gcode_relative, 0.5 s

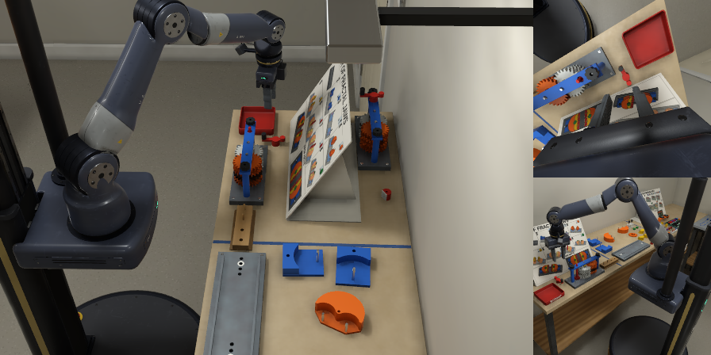R 457 387 965, 0 1 -100, 19 98 1, 39. Base. Camera 527 -1120 2022, -4 75 -67, 100 4 -2

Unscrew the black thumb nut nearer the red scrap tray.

G91 G1 X-21.0 Y-15.0 Z10.7 A0.0 B0.3 C-46.2 S39.5
